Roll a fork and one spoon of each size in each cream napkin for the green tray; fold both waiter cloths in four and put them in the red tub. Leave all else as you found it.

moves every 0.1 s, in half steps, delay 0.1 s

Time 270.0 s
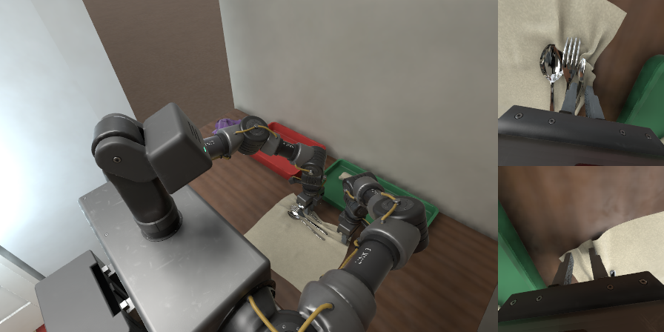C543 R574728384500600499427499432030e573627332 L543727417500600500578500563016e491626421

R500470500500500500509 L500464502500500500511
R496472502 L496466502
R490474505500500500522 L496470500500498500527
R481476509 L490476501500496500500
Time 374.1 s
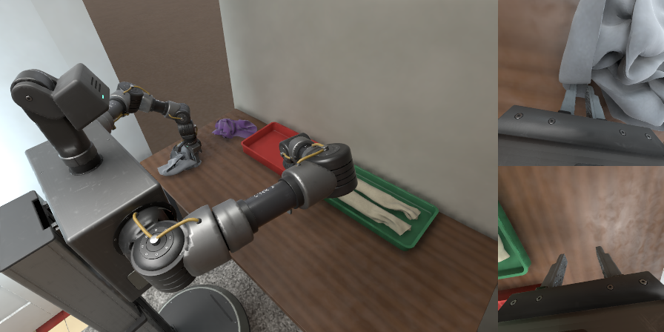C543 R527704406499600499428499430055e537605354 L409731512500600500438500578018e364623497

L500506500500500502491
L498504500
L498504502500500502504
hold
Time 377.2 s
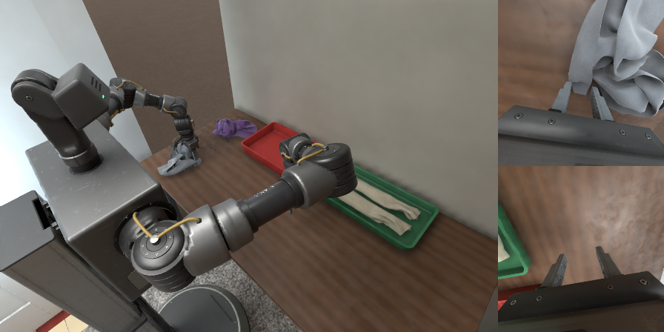C543 R527704406499600499428499430055e537604354 L408722509500600500438500578036e359618497

L489522487
L496526496
L500530500
L500530500
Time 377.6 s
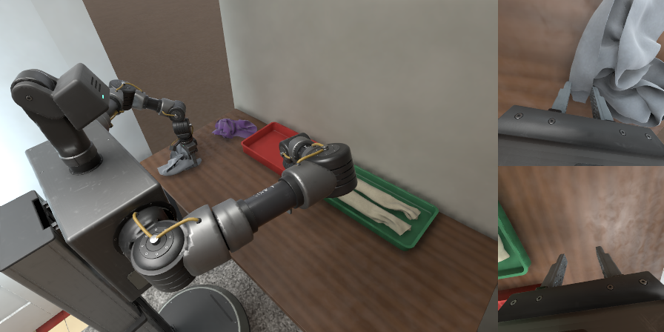C543 R527704406500600499428499430055e537604354 L406726507500600500438500578036e357620497

L500526498
L500520498
L498514498
hold
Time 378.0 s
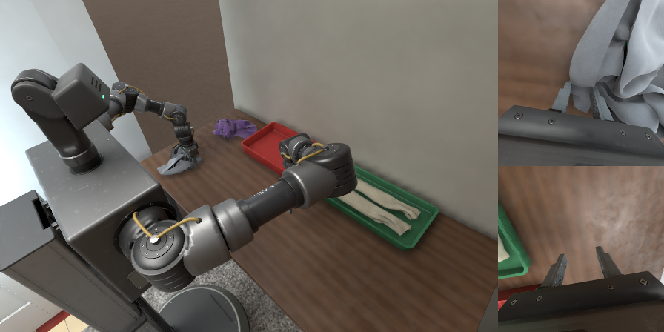C543 R527704406500600499428499430055e537604354 L406730507500600500438500578036e358623497

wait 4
L500502500
L500504500
hold
L500504500
hold
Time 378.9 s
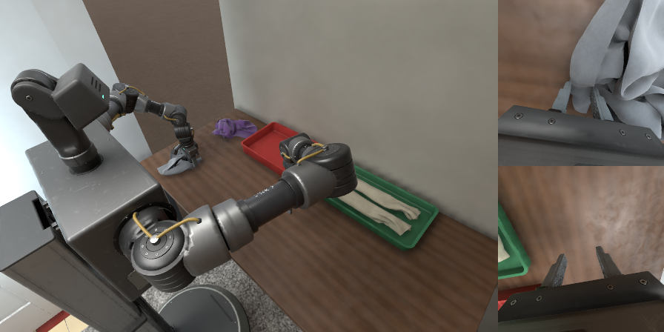C543 R527704406500600499428499430055e537605354 L406731507500600500438500578036e359623497

L500504500
L500504500500500500494
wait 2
L500506500
L500506500500500500495
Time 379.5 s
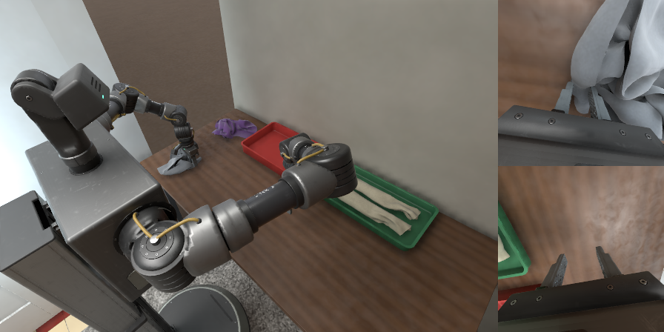C543 R527704406499600499428499430055e537605354 L406731507500600500438500579030e359624496

L500504500
L500504500500500500494
hold
L500506500502500500494
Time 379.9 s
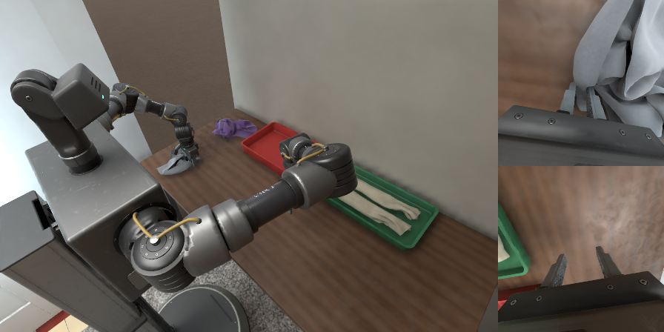C543 R527704406499600499428499430055e537605354 L406731507500600500438501579020e359624496

hold
L498506500500500502494
hold
L498506500500500500497
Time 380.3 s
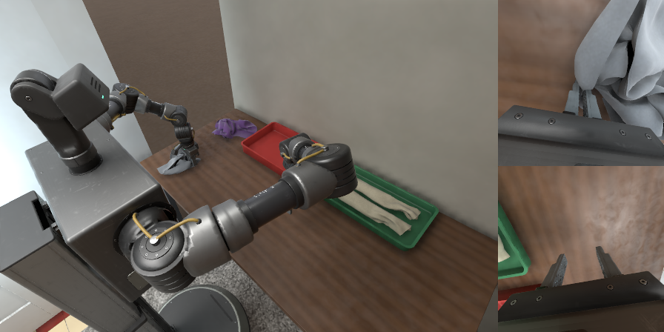C543 R527704406500600500428499430055e537605354 L406731506500600500438500579009e359624496

hold
L498506500
hold
hold
L498504500500500502490
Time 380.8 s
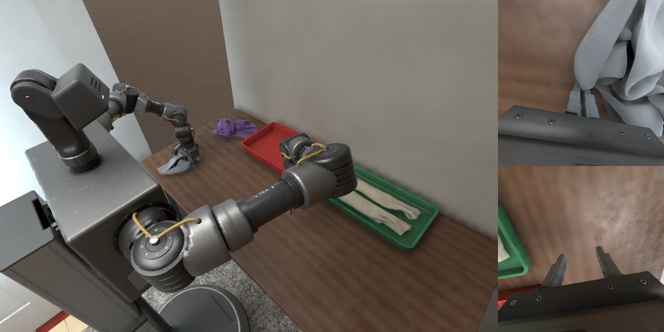C543 R527704406500600500428499430055e537605354 L406731506501600500438500579005e359624496

L498506500
hold
hold
hold
hold
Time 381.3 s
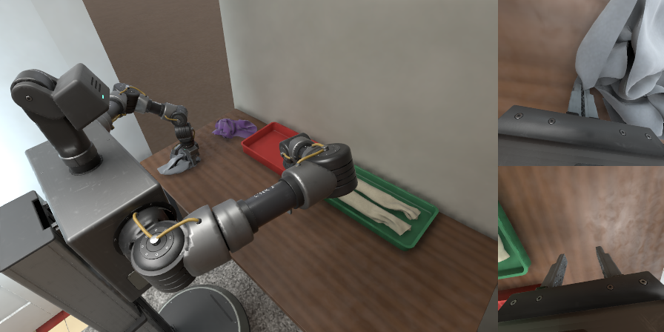C543 R527704406499600499428499430055e537605354 L406731506500600500438500578003e359624497

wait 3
L500500498
L502494498500502500500
L506484496500506500500
R500500500500500500497 L510474495500508500500
R502498496 L517468489500512500500
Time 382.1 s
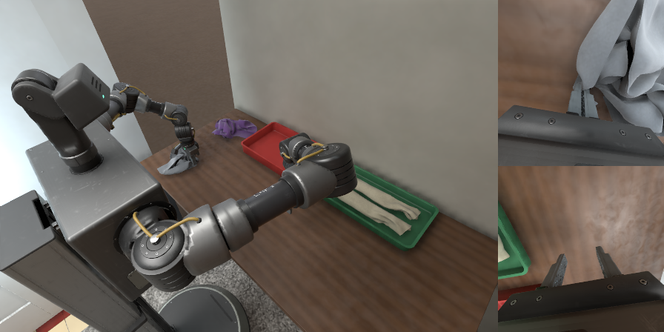C543 R527704406499600499428499430055e537605354 L407729506500600500440500580003e359623497

R504498494500500500494 L525470484500518500500
R505498492 L536478475500526500500
R505500492500502500491 L546482472500532500500
R507498489 L552486468498536500500
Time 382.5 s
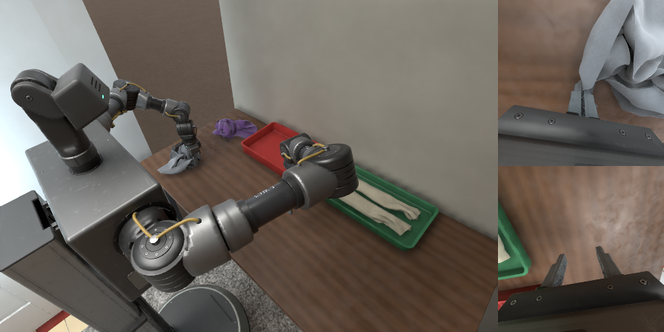C543 R527704405500600499428499430050e538604354 L412724503500600500450500587003e361620497

R507498487500502500497 L552486468498538500500
R507498487 L554488466500538500500e554488500
R505498488500500500497 L554486466500538500500
R507498487 L554488466500538500500
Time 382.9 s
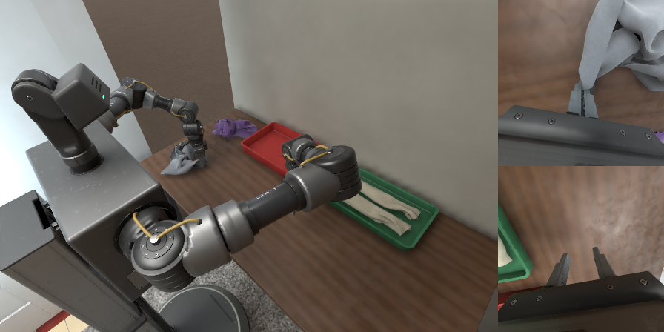C543 R528704403500600499428499431040e539604352 L422722497500600500473500596003e370619497

R507496487 L556486466500538500500
R507498487500502500500 L555490464500538500500
R507498487 L557490462500536500500
R509498487 L559494457500536500500
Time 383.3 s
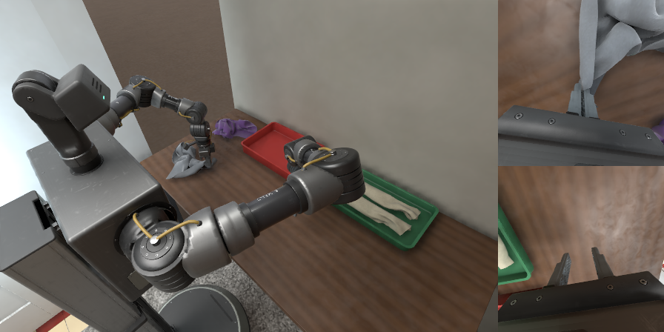C543 R530703401500600499427499431040e540604349 L432720490500600500497500600003e380618496

R509498487500500500497 L563496453500534500500
R509498485 L565498451500534500500
R509498485500500500496 L566498449500534500500e576498476
R511498485 L566498447500534500500e572496475
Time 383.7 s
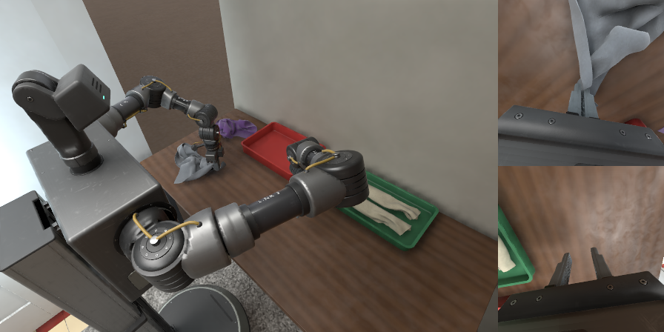C543 R531703399499600500427499432037e541603347 L442719483500600500517500599003e392618494

R509498487 L566498447500534498500e570496473
R509498485 L566500447500534498500
R509496487 L566498449500534500500
R511498485 L566500449500534500500
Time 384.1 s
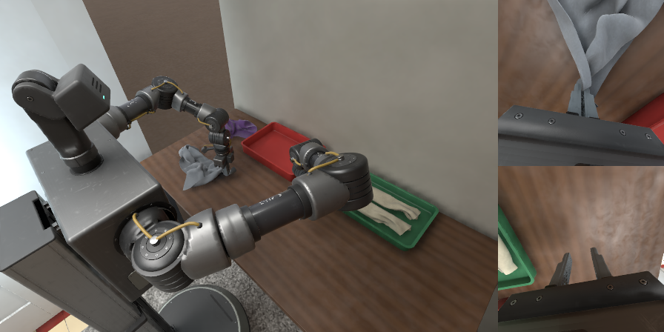C543 R533703396499600500427499432036e542603344 L456719472500600500541500591003e405617488

R511498485 L566500447500532500500
R509498485 L564500449500532498500
R507498487 L559500453502530500500
R505498492 L545500464502524500500
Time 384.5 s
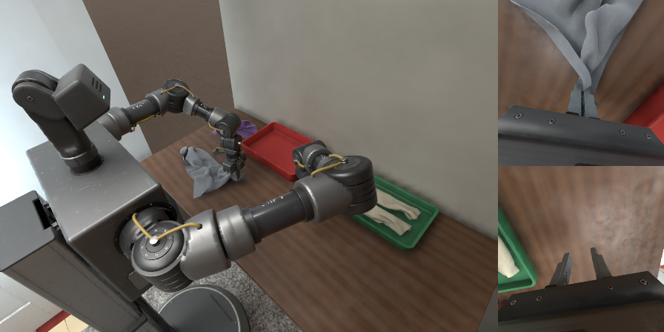C543 R535702393499600500427499432036e543603341 L469719462500600500559500581003e418618481

R506498494 L532500474500516500500
L517498487
hold
hold
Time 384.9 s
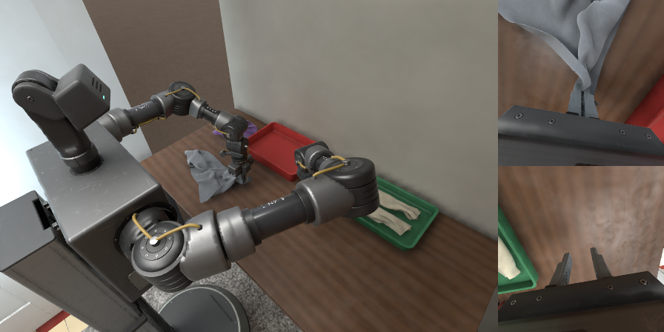C543 R536702392499600500427499432036e544602340 L474719458500600500566500575003e425618476

L498500500
L500500500500502500500e504492498
L500500500
hold
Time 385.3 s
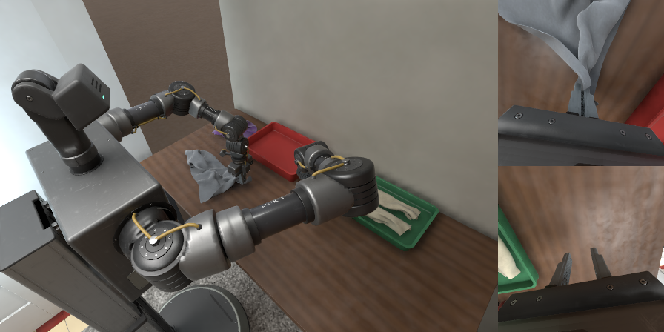C543 R536702392499600500427499432036e544602340 L474719458500600500567500575003e425618476

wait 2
L500500498
R500500498 L505500492
R502500496 L513502483500502500500
R501500490 L526504470500504500500
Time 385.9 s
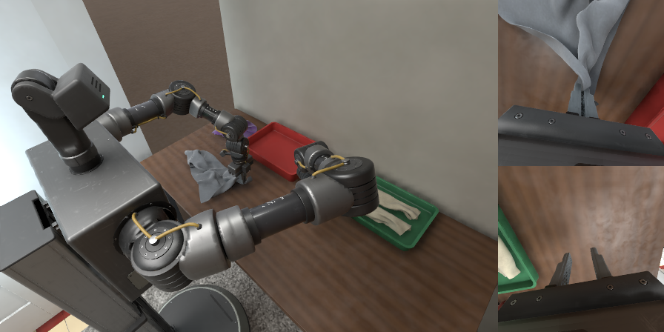C543 R536702392500600499427499432036e544602340 L475719457500600500567500575003e426617475

R503500488 L539504455500506500500
R503500486502500498500 L546504446502506500500
R505500484 L550504442502506500500
R505500484 L550506440500506500500
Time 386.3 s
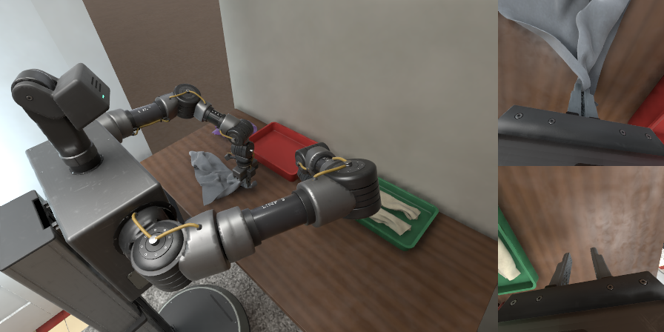C543 R536702390500600500427500432036e544602338 L481720450500600500569500573003e432619469

R505498486 L550506440500508498500
R501500488 L546508442
R501500490 L544510447500506498500
L538514449
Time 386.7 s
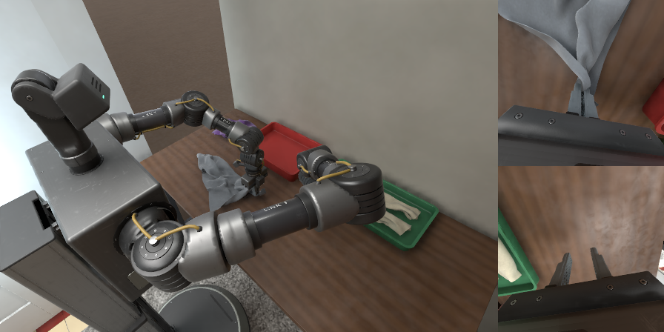C543 R537702388500600500427501432036e545602335 L489721440500600500572500570003e441621459

L536518449500502500500
L532520451e534514439
L533518453
L529518458
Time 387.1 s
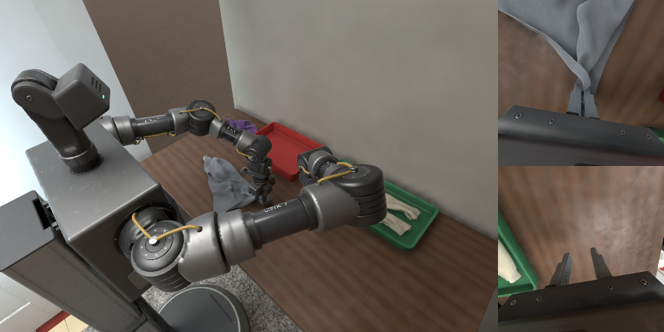C543 R537702387500600500427501432036e545602334 L497724430500600500573500569003e447625448

L527520462
L522520472
L516516479
L511512485
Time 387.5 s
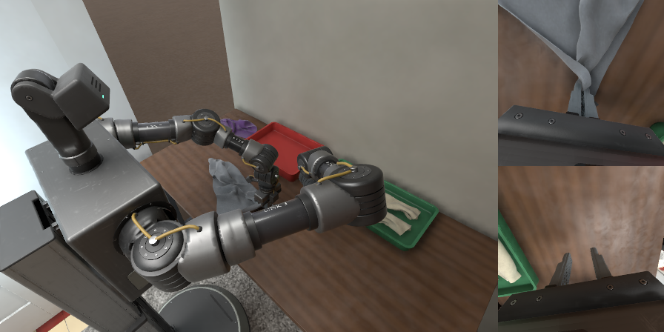C543 R537702387500600500427501432036e545602334 L502728422500600500573500569003e451628437

L507508489
L504506498
hold
L500500500
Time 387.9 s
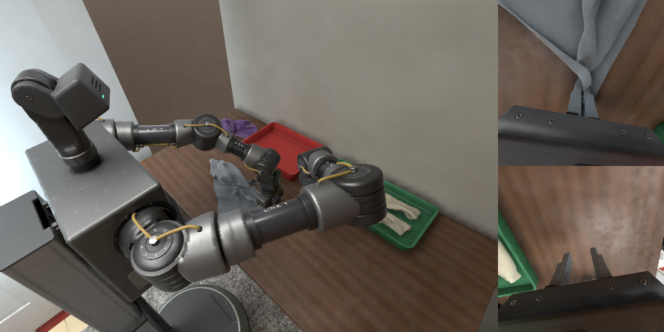C543 R537702387500600500427501432036e545602334 L504730420500600500573500569003e452630433

hold
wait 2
L500500500500500500512
hold
hold
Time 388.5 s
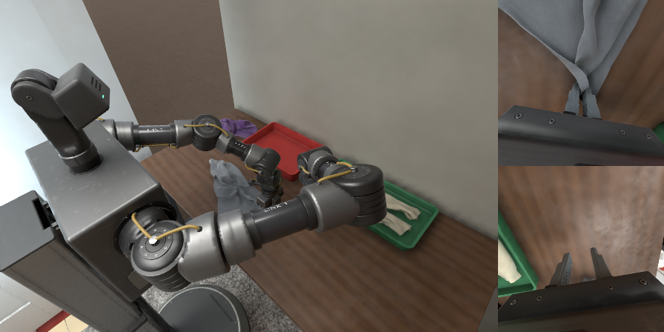C543 R537702387500600500427501432036e545602334 L504730420500600500573500569014e452630433

L500498500
hold
hold
hold
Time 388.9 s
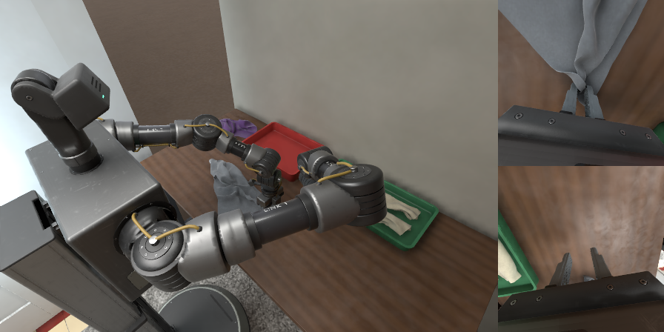C543 R537702387500600500427501432036e545602334 L504729420500600500573500569015e452630433

hold
hold
hold
hold
